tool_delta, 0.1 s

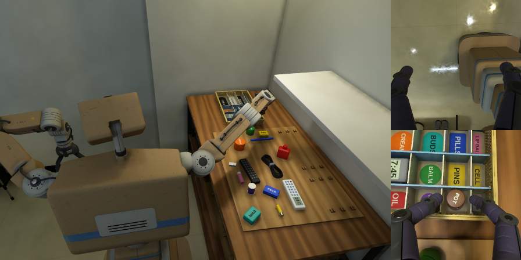R 350 825 1238, -7 82 56, 99 0 12, 39, tips 0 -28 146, 0 28 147. L -561 857 831, 0 100 0, 98 0 19, 126, tips 0 75 146, 0 -74 147. Base. Camera 882, 1 60 80, 100 -1 0

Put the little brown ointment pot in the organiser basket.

R500500500500500500499i500500500 L500500500500500500500
